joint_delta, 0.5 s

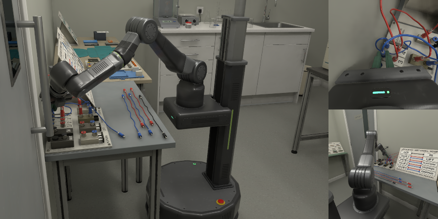R joints -33 64 45 -39 80 108, 735 218 92, 26 -56 -78, -90 -43 0, 11. Torso joints 364. Base. Camera 650 1490 590, -27 -89 -38, -96 28 4

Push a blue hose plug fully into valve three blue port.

R499509504499490509489 B500500500
